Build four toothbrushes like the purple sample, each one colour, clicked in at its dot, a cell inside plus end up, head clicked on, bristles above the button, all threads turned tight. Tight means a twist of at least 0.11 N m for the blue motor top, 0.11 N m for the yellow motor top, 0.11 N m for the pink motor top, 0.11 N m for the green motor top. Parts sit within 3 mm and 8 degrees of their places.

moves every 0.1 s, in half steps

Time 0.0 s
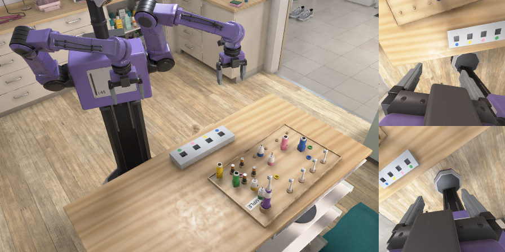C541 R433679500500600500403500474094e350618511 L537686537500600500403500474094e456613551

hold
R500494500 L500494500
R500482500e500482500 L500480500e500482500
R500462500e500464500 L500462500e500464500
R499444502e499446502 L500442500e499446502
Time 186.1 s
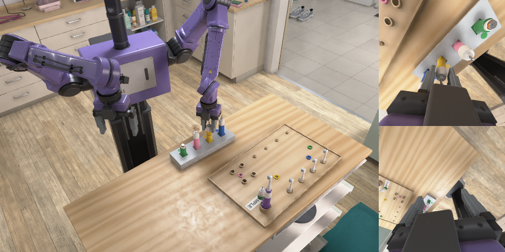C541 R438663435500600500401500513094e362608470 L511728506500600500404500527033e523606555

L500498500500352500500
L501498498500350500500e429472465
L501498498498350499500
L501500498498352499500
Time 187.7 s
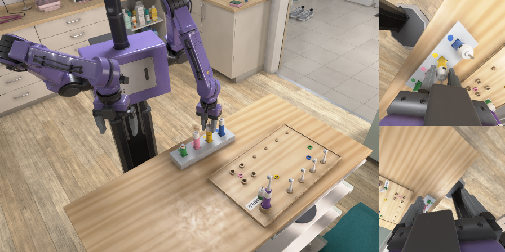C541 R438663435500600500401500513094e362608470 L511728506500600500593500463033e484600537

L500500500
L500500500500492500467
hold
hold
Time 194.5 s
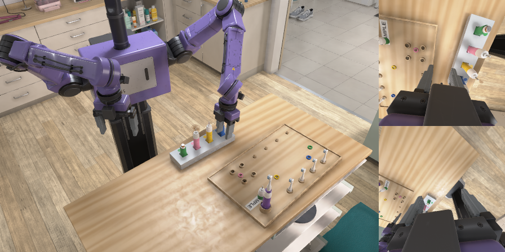C541 R438663435500600500401500513094e362608470 L527715480492599494436499577042e535617556

L573532383487450508500
L573532383487450508500e510554423
L573532383486450507500
L573532383486450507500
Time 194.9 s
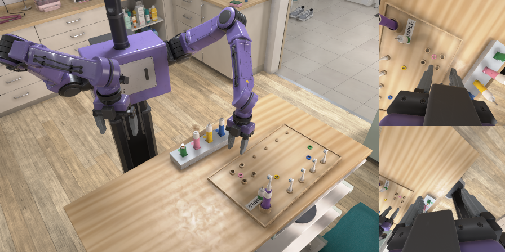C541 R438663435500600500401500513094e362608470 L537719462489598486418499558042e536625544

L574532384485450505500
L574530384485450505500
L574530384485452505500
L572530387484452502500
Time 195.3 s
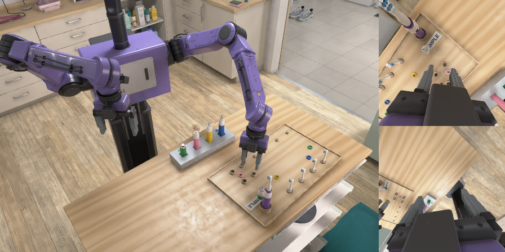C541 R438663435500600500401500513094e362608470 L548724445491597477406499535042e535635531

L560528405487460501500
L546526427488470499500
L529524457493482500500
L514522478
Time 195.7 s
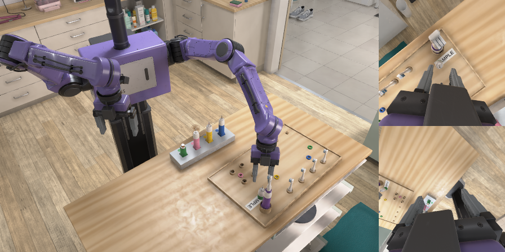C541 R438663435500600500401500513094e362608470 L556728432494595471401499517042e532645522

L507516493
L502510497498498499500
hold
hold
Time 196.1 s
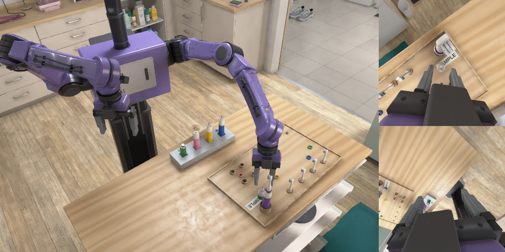C541 R438663435500600500401500513094e362608470 L557730431495595470401500515042e532647521

hold
hold
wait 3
L500508500
L499518502
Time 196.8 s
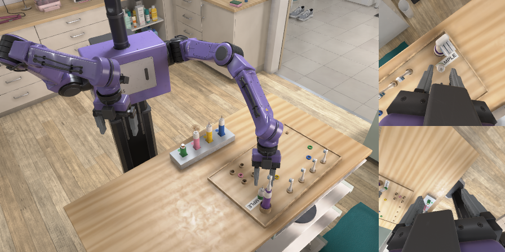C541 R438663435500600500401500513094e362608470 L557730431495595470401500515042e532647521

L499536502
L499550502
L502562501
L500564500
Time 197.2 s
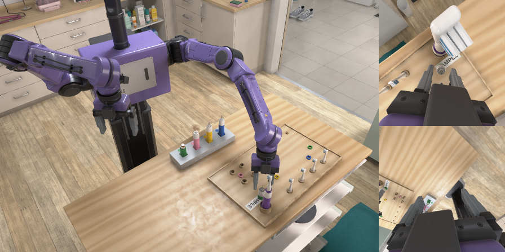C541 R438663435500600500401500513094e362608470 L557738431495595470401500515042e532651520

L502556501
L500542500
hold
L499512502
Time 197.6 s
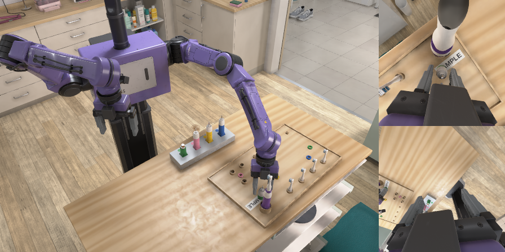C541 R438663435500600500401500513094e362608470 L557744431495595470401500515042e531656519

hold
L500502500500500500460
L500500500500500500460
L500500500500500500462
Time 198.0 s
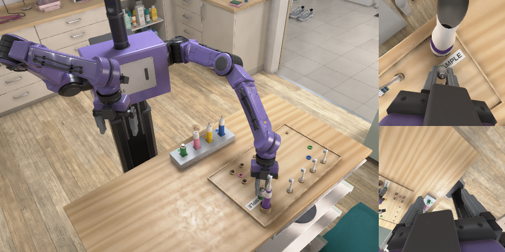C541 R438663435500600500401500513094e362608470 L557745431495595470401500515025e531656518

hold
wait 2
Le507506507
Le514512512
Le523524520
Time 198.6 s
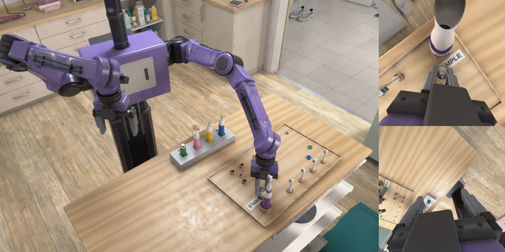C541 R438663435500600500401500513094e362608470 L557745431495595470401500515025e532657519

Le523526520
Le525534524
Le520530520
L500496500e520530520
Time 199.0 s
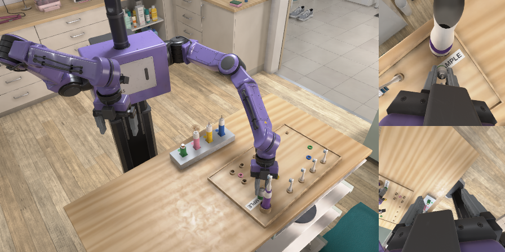C541 R438663435500600500401500513094e362608470 L557745431495595470401500515025e536661522

L496478502500498500500
L488458507500494500500
L471430519500482500500
L448416535500470500500
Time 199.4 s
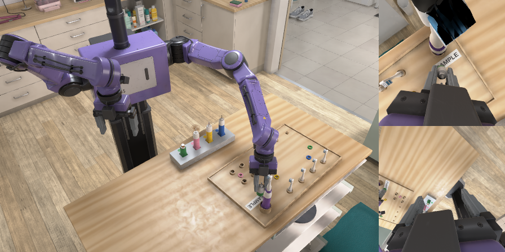C541 R438663435500600500401500513094e362608470 L555738432497595469401500510025e538659526

L427424552500458500500
L413444563500450500500
L407464568502446501500
L406474570502444501500e472398525
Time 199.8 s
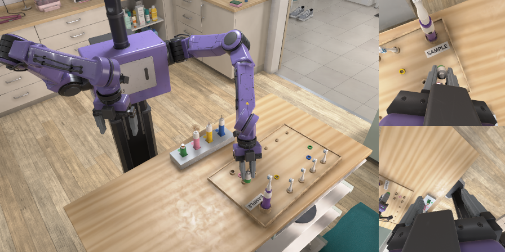C541 R438663435500600500401500513094e362608470 L542729441505595469401501486025e540642533

L408478571501444503500
L407478573502444501500
L407476573502444501500
L405476571502444501500
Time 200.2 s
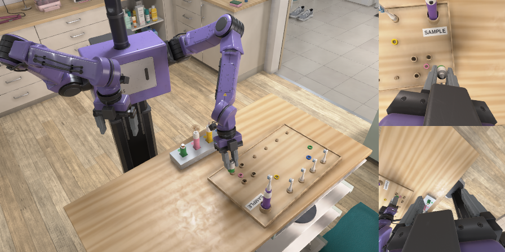C541 R438663435500600500401499513094e362608470 L528726451513595471409500458025e533627535

L407476573502442501500e412412495
L408478571502442501500
L409478572502442501500
L408476571502444501500e400432499
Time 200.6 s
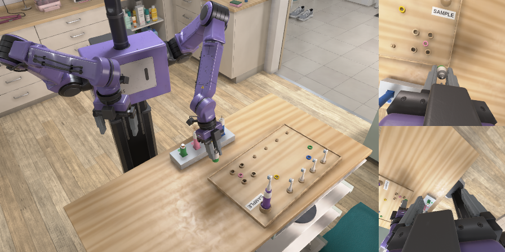C541 R438663435500600500401499513094e362608470 L514722462520595476425499433025e519613535

L407476573502444501500e408442504
L407476573502444501500e411450508
L405476571503442499500e409456512
L407478573503442499500e406460512
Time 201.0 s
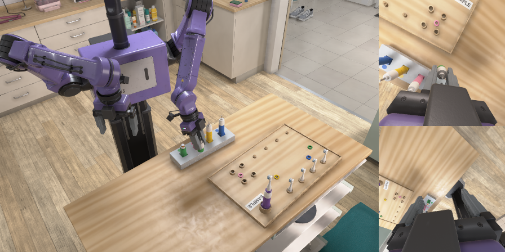C541 R438663435500600500401499513094e362608470 L500718473526595483448499415025e505605536

L405486571501442498500e404468511
L409496569500446500500
L423514559500454500500
L441528545502464501500
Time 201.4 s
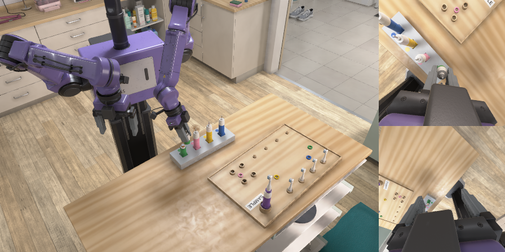C541 R437663435500600500401500513094e362608470 L487717483530595491473500404025e491600538

L462532528
L481530514
L491520506
hold
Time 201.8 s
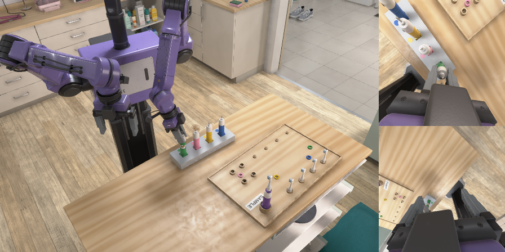C541 R438663435500600500401500513094e362608470 L483722486530595494479500402025e485601535

hold
hold
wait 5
L500502500
L499504502
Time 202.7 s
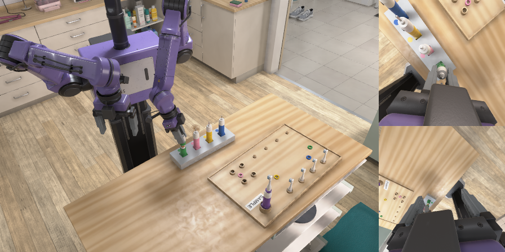C541 R438663435500600500401500513094e362608470 L483722486530595494479500402025e484601535

L499508502
L499510502
L499516502
L500520500
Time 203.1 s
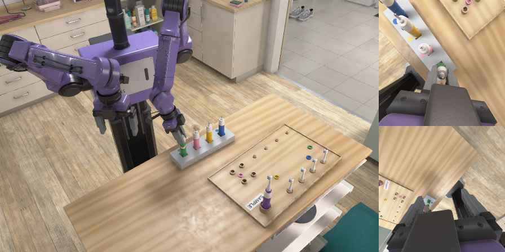C541 R438663435500600500401500513094e362608470 L483724486530595494479500402025e483602534

L500520500
L500516500
L500510500
hold
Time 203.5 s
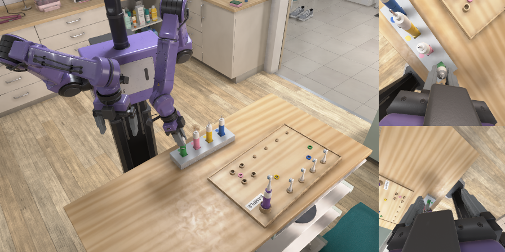C541 R438663435500600500401500513094e362608470 L483726486530595494479500402025e482603532

hold
hold
hold
L500504500500502500515
hold
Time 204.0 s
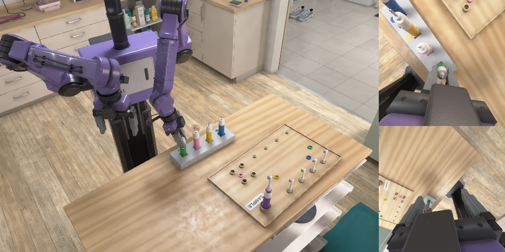C541 R438663435500600500401500513094e362608470 L483726486530595494479500402029e482603532

hold
hold
L500500500501500503500
L500500500500498507500
